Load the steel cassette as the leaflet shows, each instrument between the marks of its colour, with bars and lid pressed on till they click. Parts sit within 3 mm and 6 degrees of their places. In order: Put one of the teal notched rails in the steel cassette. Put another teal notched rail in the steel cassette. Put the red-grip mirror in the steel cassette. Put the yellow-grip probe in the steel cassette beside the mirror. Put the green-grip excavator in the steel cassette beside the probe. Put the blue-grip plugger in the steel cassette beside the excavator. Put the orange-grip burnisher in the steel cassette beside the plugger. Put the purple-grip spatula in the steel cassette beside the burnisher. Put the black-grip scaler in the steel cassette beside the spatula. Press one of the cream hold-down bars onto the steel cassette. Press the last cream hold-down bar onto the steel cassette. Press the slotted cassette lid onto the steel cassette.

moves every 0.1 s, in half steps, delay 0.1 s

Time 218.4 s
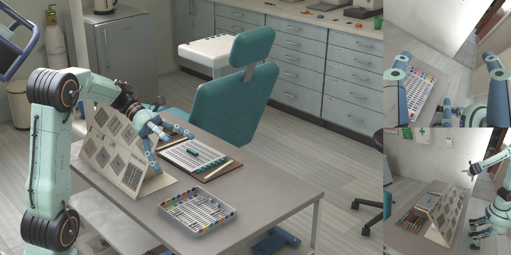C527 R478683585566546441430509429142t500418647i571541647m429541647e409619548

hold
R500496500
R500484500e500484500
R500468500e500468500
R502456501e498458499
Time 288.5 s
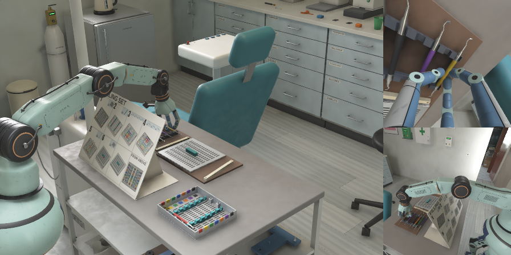C527 R469747754517598514575478563008t500486646i509506646m491506645e408663678

R500490500
R500480500
R500476500
R500480500
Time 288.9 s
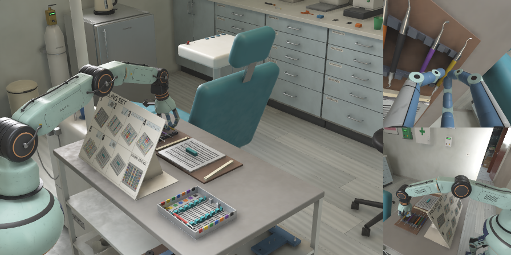C527 R469745754517598514575478563004t500487646i507506644m494505644e408662678

R500484500
R500492500
R500496500
R500498500
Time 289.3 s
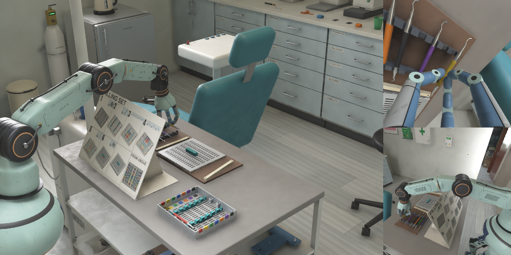C527 R469742754517598514575478563004t500487646i507506644m494505644e408660678

R500498500
hold
hold
R502490490502500501500
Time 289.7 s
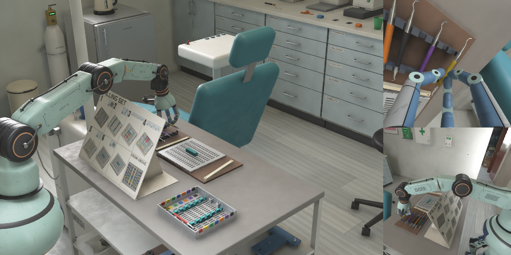C527 R469742754517598514575478563004t500487646i507506644m494505644e408660678

R508482475503500499500
R517478446506500496500
R525482420507500492500
R530482407508500490500
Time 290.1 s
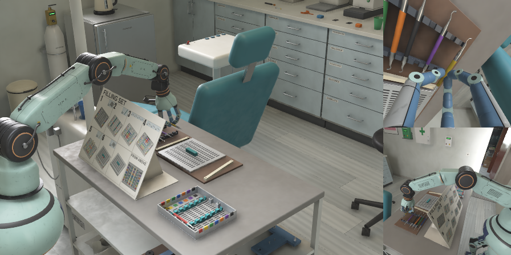C527 R472738746519597517574474562004t500487646i507505644m494505644e409650673

R533482401507500492500
R534484402505502493500
R541486402503502493500
R544488405502500494500
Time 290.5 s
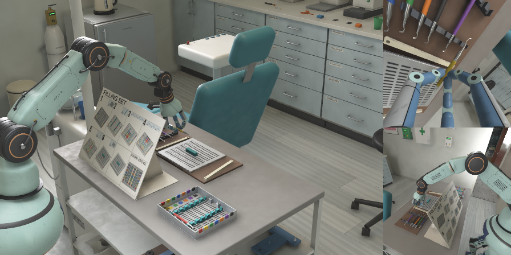C527 R479735724526594522573466560004t500487646i507505644m494505644e410632660

R548490405500500496500
R549492408497502497500
R551492408495502496500
R553492409495502496500
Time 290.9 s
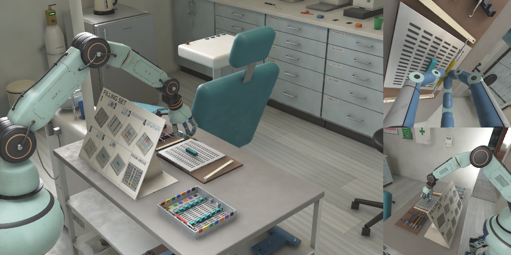C527 R490732703529593522572464559004t500487646i507505644m494505644e413625650

R552492411495502496500
R552494407493502495500
R550496406493502497500
R542496405494502500500
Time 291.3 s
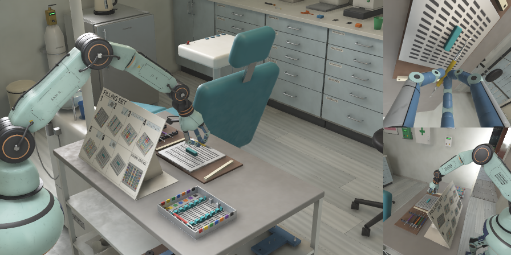C527 R502731683532593518571464560004t500487646i507505644m494505644e417624641

R532498403496502500500
R523500399495502502500
R512502397494502504500
R501504395493500506500
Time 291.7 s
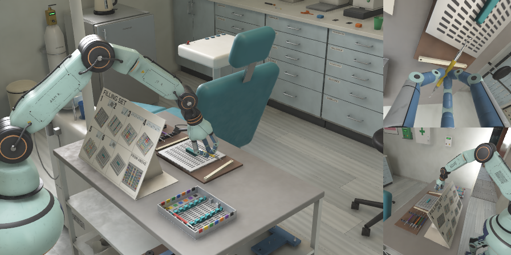C527 R509731661531594514572467560004t500487646i507505644m494505644e421623632

R491506398495500507500
R482508398497500507500
R471510398496500509500
R464510400496500511500
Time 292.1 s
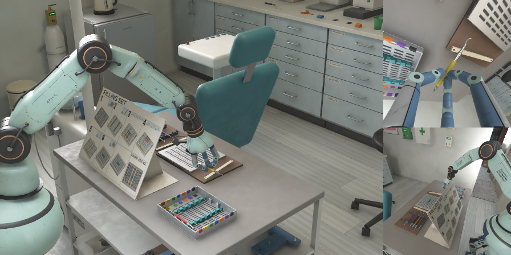C527 R506732638527596512574472561004t500487646i507505644m494505644e422620622

R461512403495500513500
R459512407497500514500
R459512402497502512500
R460512405496500511500
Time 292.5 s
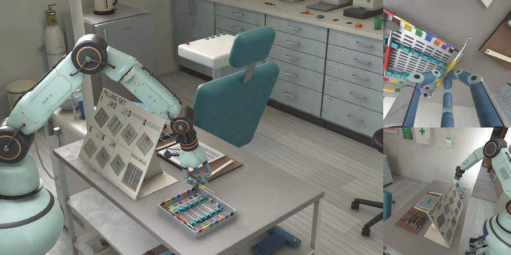C527 R497735616518598509576480562004t500487646i507505644m494505644e421617612

R459512407496500511500
R462516416497500512500
R472522435498500510500
R484524459498500506500
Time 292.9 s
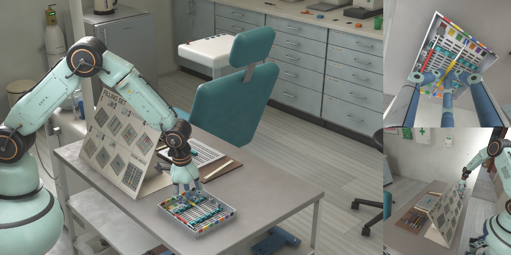C527 R489738597510599508577487562004t500487646i507505644m494505644e421616603

R493524480
R496518494
R498510499
R500504500
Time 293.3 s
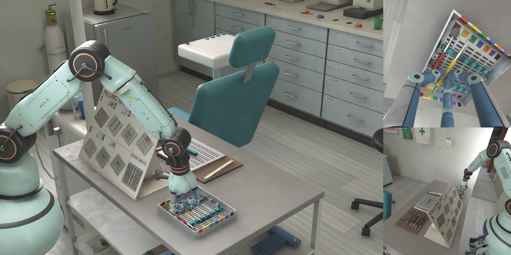C527 R487743593508599507577489562004t500487646i507505644m494505644e423618601

R500504500
hold
hold
hold
R502510501499500502500
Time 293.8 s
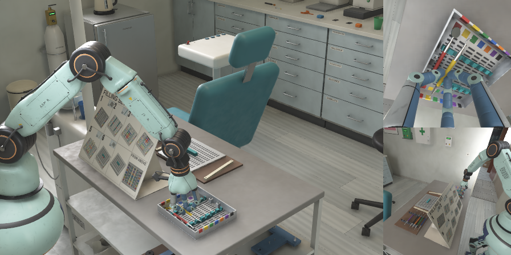C527 R487743593509599507577489562004t500487646i507505644m494505644e423619601

R502520501
R503522499
R503518499
R500512500
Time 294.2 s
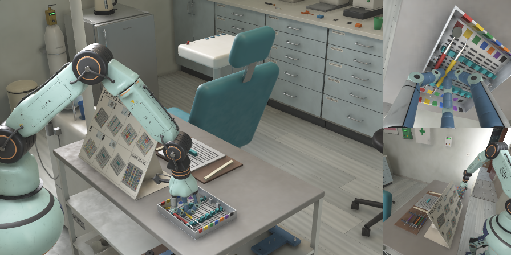C527 R487747593508600507577490562004t500487646i507505644m494505644e425621600

R500508500
hold
R500502500
hold
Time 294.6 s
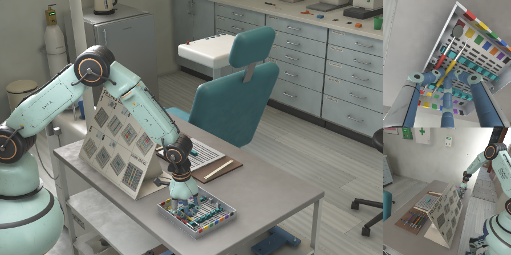C527 R487748593508599506577490562004t500487646i507506644m494505644e426622600

R500504500
hold
hold
hold
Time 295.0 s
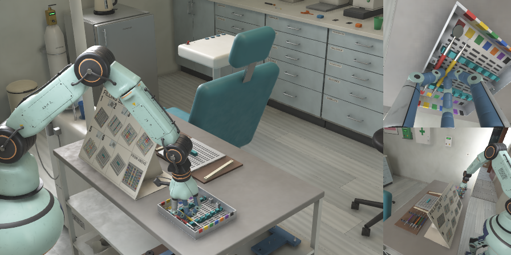C527 R487749593508600506577490562003t500487646i507506644m494505644e426622600

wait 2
R500502500502500501500t500507497i495496497m504496498
Rt500503499i500498499m500498500
Rt500499500i505501501m494501502
Rt500497501i507502502m492503503
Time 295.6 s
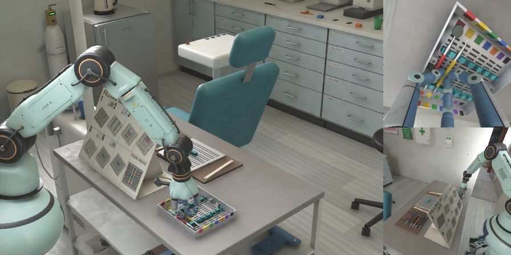C527 R487749593507599507578490562004t500487646i507506645m493506644e426622600

Rt500497501i507502503m492503503
Rt500496501i506502502m494502502
R498500499i502501500m498500500
R498498499t500496501
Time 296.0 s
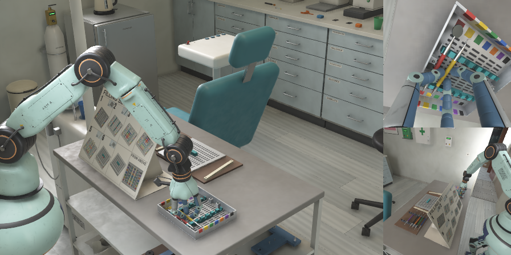C527 R487749593507599507578490562016t500486646i515508647m485509647e426622600

R498496499t500495502m501500500
Rm501500500
hold
hold
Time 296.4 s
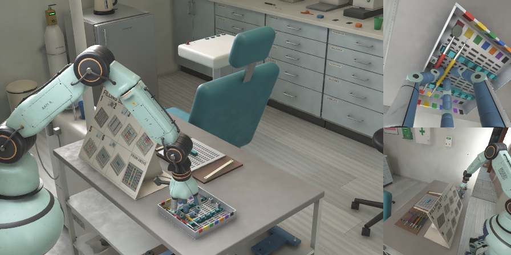C527 R487748593507599507578490562016t500485646i514508646m486508647e426622600

R501486503
R505472510t500496502
R516462536500500494500t500499500
R528462565502500490500t500502499
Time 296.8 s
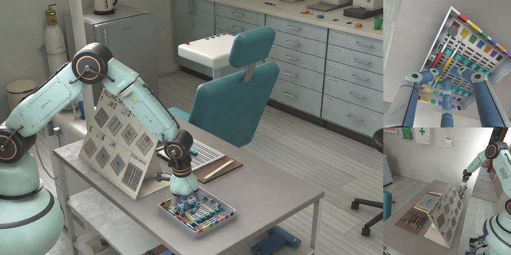C527 R488744595508599507578489562018t500481648i514508646m486508647e424620601

R535466585502500490500
R541470592502500490500
R541474592503500488500t500501500
R541474593503500486500
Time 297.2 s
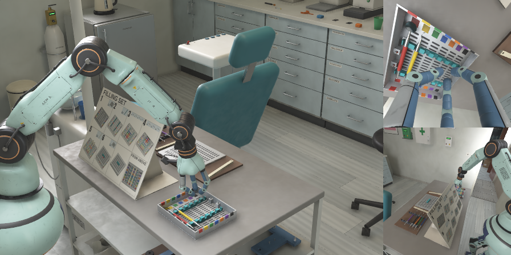C527 R496736613516598508576483562017t500483647i514508646m486508647e422617609

R542474596503500486500
R538474595503500488500
R533474597503500488500
R523476599504500489500
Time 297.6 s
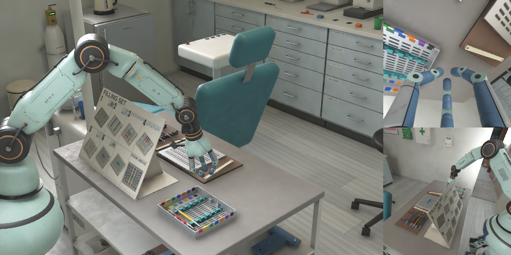C527 R505731635525596510574474562017t500484647i514508646m486508647e421618618

R508478600504500491500
R496480602506500491500
R482482600
R468486597505498498500
